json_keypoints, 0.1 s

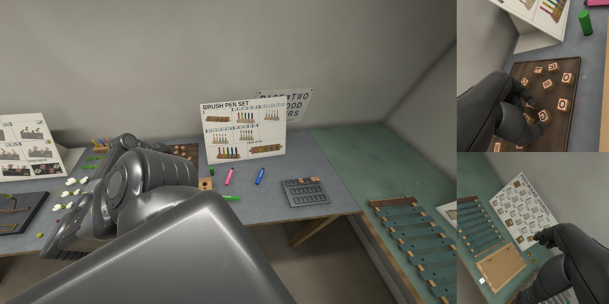R 442 -411 481, 0 0 -100, 100 0 0, 96, tips 15 -12 123, 21 106 124, 4 106 125, -13 107 122, -28 104 102. L 47 622 58, 0 0 -100, -97 -24 0, 15, tips 15 -25 124, 15 -68 125, 6 -43 74, -10 -40 66, -21 -39 60. Base. Head 57 48. Camera 31 66 671, 37 55 -75, 83 -55 0
{"right": {"points": [441.2, -411.3, 600.8, 383.6, -411.2, 480.6, 499.6, -411.4, 481.0], "thumb": [14.9, -12.0, 123.1], "index": [21.1, 105.6, 124.2], "middle": [3.9, 106.3, 125.3], "ring": [-12.5, 106.7, 121.6], "little": [-28.2, 104.4, 102.2]}, "left": {"points": [47.0, 621.6, 178.2, 29.7, 617.5, 58.2, 64.1, 625.9, 58.2], "thumb": [15.1, -25.3, 124.1], "index": [14.9, -68.2, 125.5], "middle": [6.4, -43.0, 73.6], "ring": [-9.6, -40.3, 65.8], "little": [-21.4, -39.3, 59.7]}, "base": [0.0, 0.0, 0.000], "head": [0.987, 0.845]}

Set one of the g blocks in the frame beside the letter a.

{"right": {"points": [441.0, -411.4, 600.8, 383.4, -411.3, 480.6, 499.4, -411.5, 481.0]}, "left": {"points": [49.4, 621.1, 178.1, 32.2, 617.0, 58.1, 66.4, 625.3, 58.1], "thumb": [15.1, -25.4, 124.1], "index": [14.9, -68.3, 125.4], "middle": [6.3, -43.2, 73.6], "ring": [-9.6, -40.3, 65.9], "little": [-21.3, -39.3, 59.8]}, "base": [0.0, -0.1, 0.000]}
